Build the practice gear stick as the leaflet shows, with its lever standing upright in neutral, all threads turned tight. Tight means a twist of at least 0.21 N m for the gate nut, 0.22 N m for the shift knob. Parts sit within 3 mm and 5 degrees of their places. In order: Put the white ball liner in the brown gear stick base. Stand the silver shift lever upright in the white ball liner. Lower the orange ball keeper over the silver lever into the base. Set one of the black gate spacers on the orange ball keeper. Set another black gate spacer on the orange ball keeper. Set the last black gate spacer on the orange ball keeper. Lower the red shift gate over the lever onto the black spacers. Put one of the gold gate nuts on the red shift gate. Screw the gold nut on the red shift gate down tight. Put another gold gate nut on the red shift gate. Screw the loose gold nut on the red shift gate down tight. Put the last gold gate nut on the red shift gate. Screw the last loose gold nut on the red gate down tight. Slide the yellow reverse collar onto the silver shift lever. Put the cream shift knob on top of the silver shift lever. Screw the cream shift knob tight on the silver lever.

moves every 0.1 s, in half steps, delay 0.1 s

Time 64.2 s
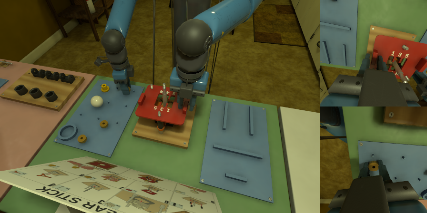C551 R458639387500600500498500400029e471546457 L516612339499600500404499528024e568550400

R506466498500498500500 L503464500
R518452494500486500500 L518456502
R533442491500472500500 L537454503
R548432485500458500500 L558456505499500498500
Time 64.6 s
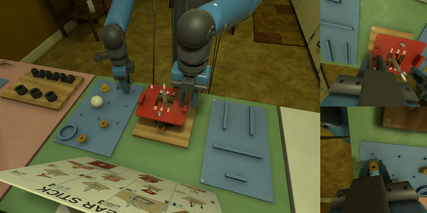C551 R459633386500600500502500400029e470545460 L517606339499600500404499528024e569550401

R564426479500444500500 L578464505
R580430474502430499500 L597486504
R592438471502420499500 L610506505
R596442465502416499500 L616522507
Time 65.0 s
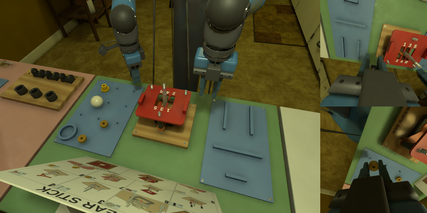C551 R473618382499600500542500409029e462545460 L534598340499600500404499528024e574549409

R598446461502414499500 L615530506
R597450457502414499500 L602530505
R593456451502414499500 L585526505
R587470440502416499500 L564520503
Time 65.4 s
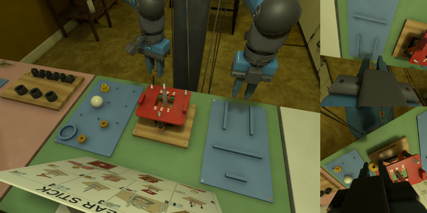C551 R497605372499600500592501461029e461549441 L560604341499600500404499528024e572548421

R578484434500422497500 L544516503500502497500
R564496434500434497500 L523508501
R550506442500446500500
R534512458500462500500 L500500500
